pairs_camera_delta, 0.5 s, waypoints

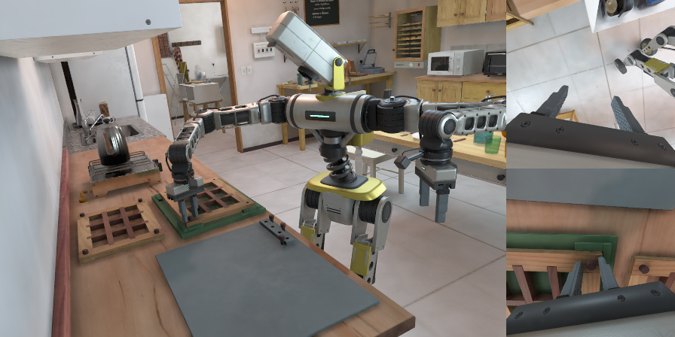R -204 152 1170, 9 94 31, -73 28 -62, 29. L 432 98 876, 10 94 32, 4 -32 95, 80. Base. Camera 544, -10 -94 -32

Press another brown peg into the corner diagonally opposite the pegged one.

R: position x=+6 y=-28 z=-10 rotation rx=+0.0 ry=+0.0 rz=+0.0 | L: position x=+0 y=+0 z=+0 rotation rx=+0.0 ry=+0.1 rz=-0.1 | base forward=+0 left=+0 turn_left=+0.0
